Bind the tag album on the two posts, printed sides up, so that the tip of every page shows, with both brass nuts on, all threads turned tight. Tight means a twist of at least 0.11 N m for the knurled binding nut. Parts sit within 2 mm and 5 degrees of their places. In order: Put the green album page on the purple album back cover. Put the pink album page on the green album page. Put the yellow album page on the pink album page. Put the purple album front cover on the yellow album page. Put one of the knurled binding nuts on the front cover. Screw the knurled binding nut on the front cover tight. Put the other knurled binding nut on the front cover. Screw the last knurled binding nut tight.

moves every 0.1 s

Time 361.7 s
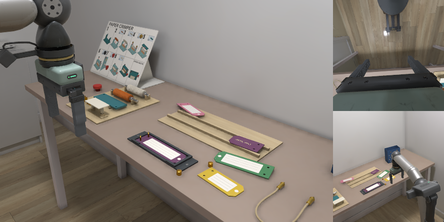C525 R447572391500600500432500574110e369527347

hold
R500498500
R500493500e500493500
R500487500e500486500
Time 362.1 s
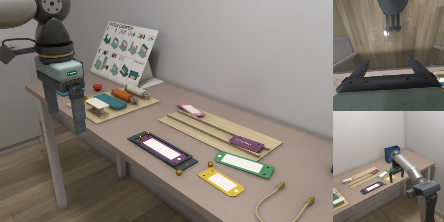C525 R447570391500600500432500574110e369526347

R500481500e500481500
R500477500e500480500
R500475500e501480500
R500478500e500480500
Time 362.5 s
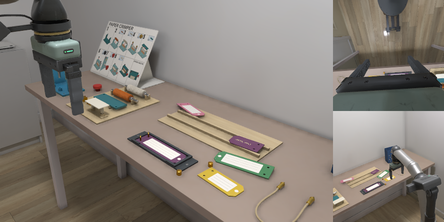C525 R447561391500600500432500574110e370518347

R500480500e500480500
R500480500e500480500
R500480500e500480500
R500480500e500480500
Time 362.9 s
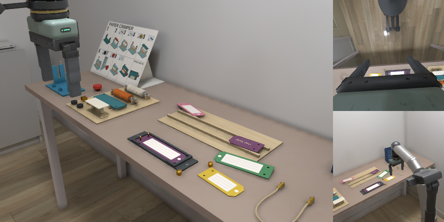C525 R447551391500600500432500574110e370509347

R500481500e500480500
R500481500e500480500
R500481500e500480500
R500480500e500480500
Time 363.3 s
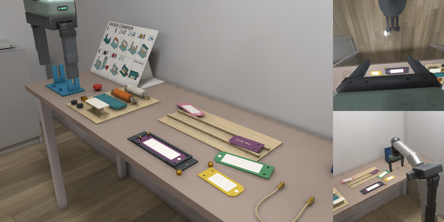C525 R447542391500600500432500574110e370500347

R500480500e500480500
R500482500e500480500
R500486500e499480500
R500492500e499486500
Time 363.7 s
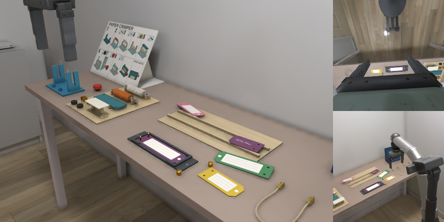C525 R447535391500600500432500574110e369491347

hold
hold
hold
hold
hold
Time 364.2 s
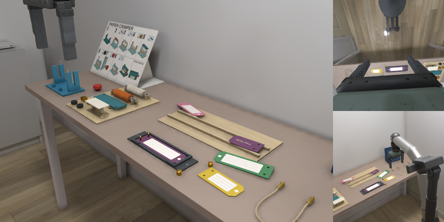C525 R447535391500600500432500574110e369490347

B503500500
B512500500
B526500500
B539500500
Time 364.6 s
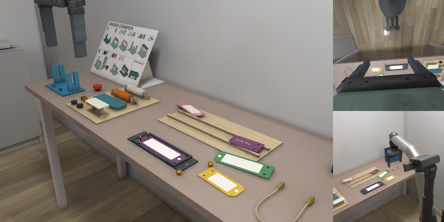C525 R452534396500600500432500574110e373490351

B549500500
B556500501
B560500501
B560500500
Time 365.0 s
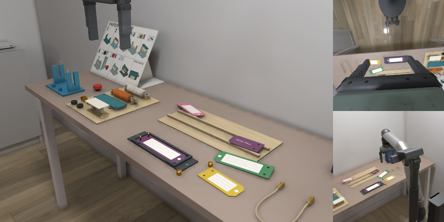C525 R468535411500600500432500574110e391490367

B558499500
B552499500
B544500500
B532500500
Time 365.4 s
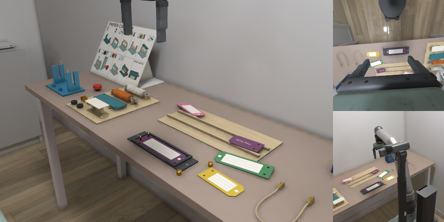C525 R486535427500600500432500574110e408490383

hold
hold
hold
hold
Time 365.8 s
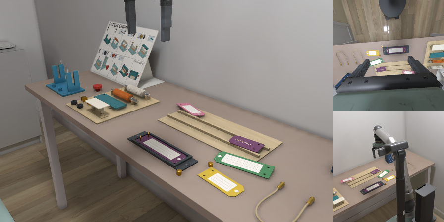C525 R488534429500600500432500574110e411490385

hold
hold
hold
R503503500500498500500
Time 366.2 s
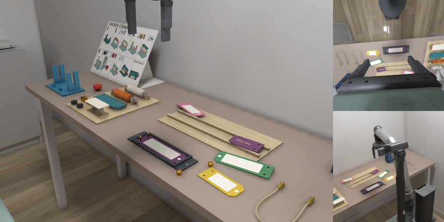C525 R488535429500600500432500573110e411490385

R508508500500496500500
R516515501500494500500
R522522501500491500500
R529528501500487500500
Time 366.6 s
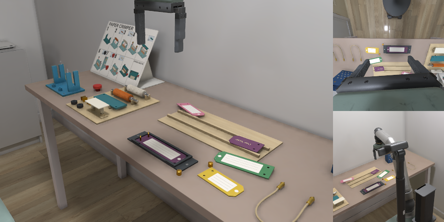C525 R496542429500600500424500565110e415492387

R533532500500485500500
R535534500500484500500
R535534501500484500463
R535534501500484499500
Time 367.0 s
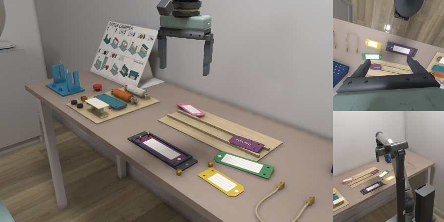C525 R510555430499600500412499547104e428498391

R536535501500484499500
R535534501500484500500
R535534501500485500500
R534534501501485499500
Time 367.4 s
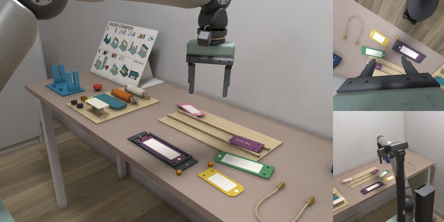C525 R525571430499600499403499524073e443507395

R534534501501485499500
R532531500500485500500
R529528500500487500500
R523523501500490499500
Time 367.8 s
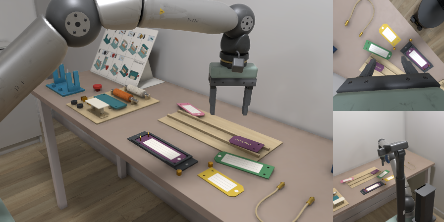C525 R541586430499600500400499500073e456520396

R518518501500492499500
R512511500500494500500
R508507499500497500500
hold
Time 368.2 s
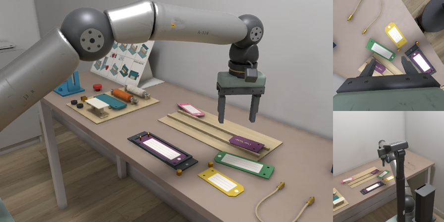C525 R545590430499600500400499493073e462527397

hold
hold
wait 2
R502503500500497500500
R504506501501493499500
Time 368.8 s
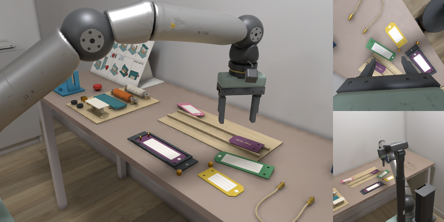C525 R546591430500600500400500491073e462528397

R508511501501487499500
R511515500501482499500
R515522500501477498500
R516525500501473497500
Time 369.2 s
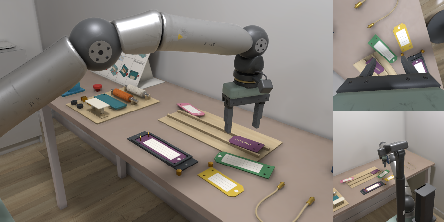C525 R550596431501600501405502470073e466533396

R517527501501472497500
R518528501501472497500
R516528500501475497500
R513527501501478497500
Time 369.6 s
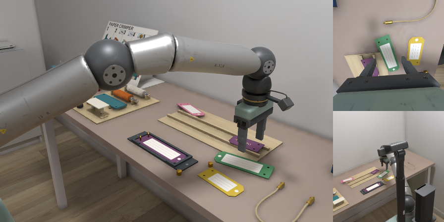C525 R557608431504600504425506434073e471543395

R510524500500483498500
R508521500500488498500
R504515500500493499500
R501509500
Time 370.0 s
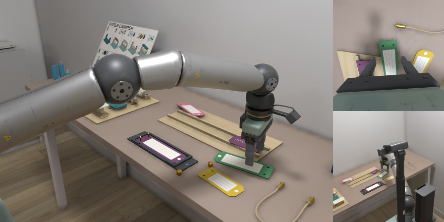C525 R561619431506600506444508418073e474549395

R501504500
hold
R500500500
hold
hold
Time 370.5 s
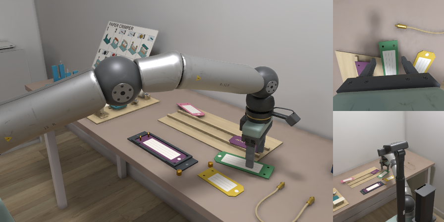C525 R561620431506600506444508418073e474550395

R500502500
R500505500
R500509500500499499500
R499512500
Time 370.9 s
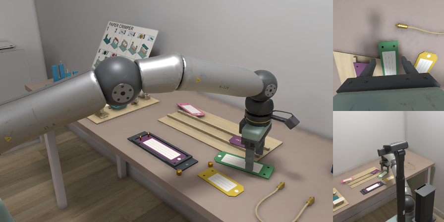C525 R561623431507600506445508417073e474550395

R499512500500500500500
R500511500
R501508500
R500505500
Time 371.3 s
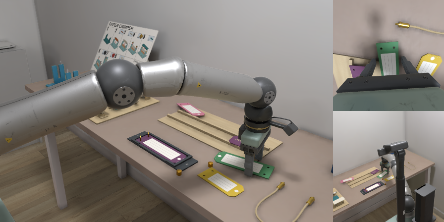C525 R561627431506600506444508417073e475551395

hold
hold
R500500500500500500481
hold
hold
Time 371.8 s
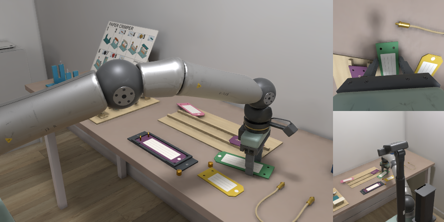C525 R561628431506600506444508417057e475551395

hold
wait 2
R500495500
R500488500
R500480500
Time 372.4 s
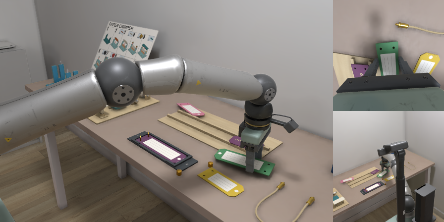C525 R561624431506600506444508417057e475550395

R499477500500501500500
R496480502500505500500
R493485504501511501500
R488490506501519502500
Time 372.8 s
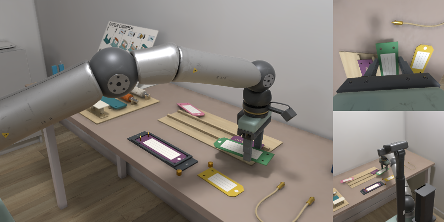C525 R559616432506600506435508425057e473545395

R484492508501526502500
R481495511501529502500
R480497511501531502500
R480498511501532503500
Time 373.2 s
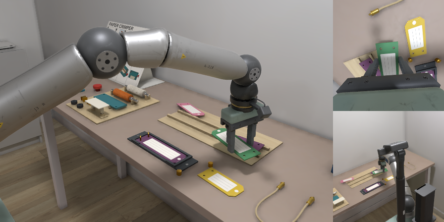C525 R551614437506600505408507462057e467536398

R479498511501532503500
R480499511501531502500
R480499511501531502500
R480500511501532502500
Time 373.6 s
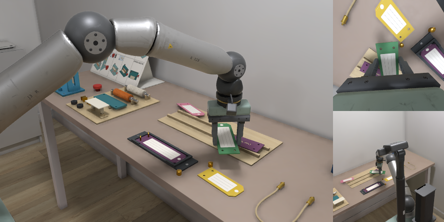C525 R542614441504600504401504509057e461529402

R480500510501532502500
R480499511501532502500
R480500511500532502500
R480500511500531502500
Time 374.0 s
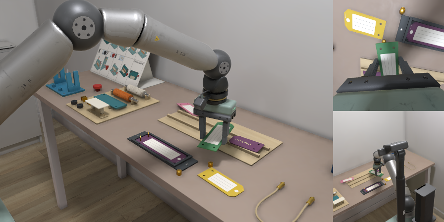C525 R534614446504600503413502550057e455524407

R480501511501531502500
R480501511501532501500
R479501511500532501500
R479501511500532502500
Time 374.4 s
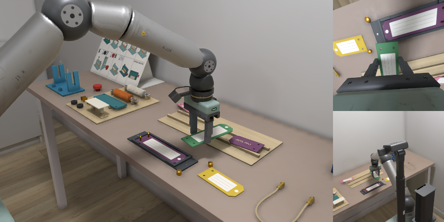C525 R524614451503600502452499588057e448520413

R480500510500532502500
R480501511500532501500
R480501511500531501500
R480501511500531501500
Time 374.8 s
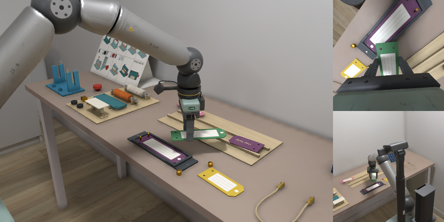C525 R516615455502600501493499600057e441518418

R480501511500532501500
R480501511500532501500
R480502510500532501500
R481502510500530501500
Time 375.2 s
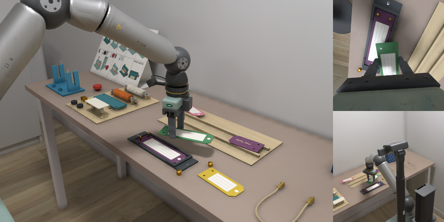C525 R506615460501600501546499589057e434516423

R483501509500526501500
R486501507500522501500e487500511
R489502506499517500500
R493502505499511500500
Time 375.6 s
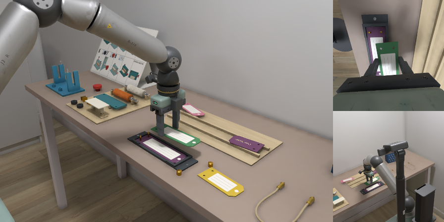C525 R500616464500600500571500571057e428516427

R496502502500507500500
hold
hold
hold
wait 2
